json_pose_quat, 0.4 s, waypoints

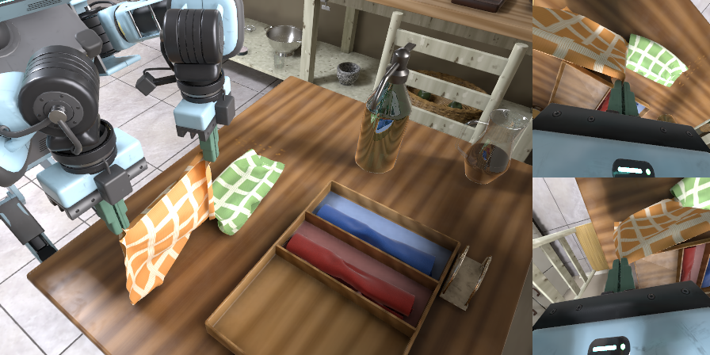R 593 -97 1019, 0 -1 -100, 1 100 -1, 1. L 578 105 996, 0 0 -100, -35 94 0, 2. Base. Camera 962 -244 1446, -43 56 -71, 80 60 0
{"right": {"position": [0.593, -0.097, 1.019], "rotation": [0.000, 0.006, 1.000, -0.004], "gripper": 0.001}, "left": {"position": [0.578, 0.105, 0.996], "rotation": [0.001, 0.176, -0.984, -0.001], "gripper": 0.002}, "base": [0.000, 0.000, 0.000]}

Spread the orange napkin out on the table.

{"right": {"position": [0.567, -0.093, 1.038], "rotation": [0.001, 0.008, 1.000, -0.005], "gripper": 0.000}, "left": {"position": [0.559, 0.109, 1.009], "gripper": 0.005}}
